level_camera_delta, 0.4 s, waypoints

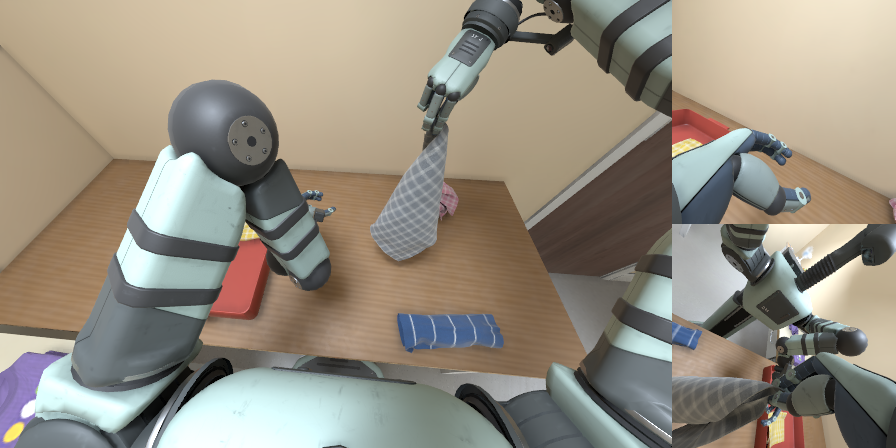R 156 209 338, -14 99 10, -65 -1 -76, 0, tips 13 36 105, 22 40 105, 6 40 105, -8 36 47. L -29 435 366, 70 42 58, 64 0 -77, 40, tips 12 -13 105, 20 -66 105, 5 -66 105, -9 -34 56. Base. Head 5 55. Camera 638, 0 82 57, 100 0 0

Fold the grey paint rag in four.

R500500496502484499500t502522490i493490495m498492496r500500501 L500500500500500500501t500500499i499499499m500499500r500500499 B500500500
